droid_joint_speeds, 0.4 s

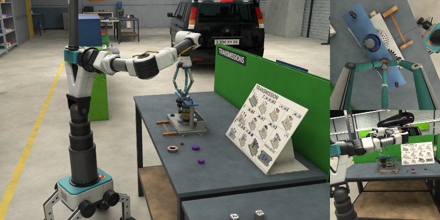R joints 60 96 -40 104 -83 103 100, 381 -495 178, 1 0 -100, 0 100 0, 15, tips 0 -15 199, 12 6 198, -12 7 198. Torso joints 284. Base. Camera -876 -1722 665, 64 70 -32, 74 -67 0

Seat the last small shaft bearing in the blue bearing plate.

[0.07, 0.01, 0.14, -0.03, 0.04, 0.21, -0.02, 0.66, 0.000, -0.027, -0.002, 0.026, 0.014, -0.002, -0.024, 0.012, -0.002, 0.001, -0.001, -0.001, 0.000]
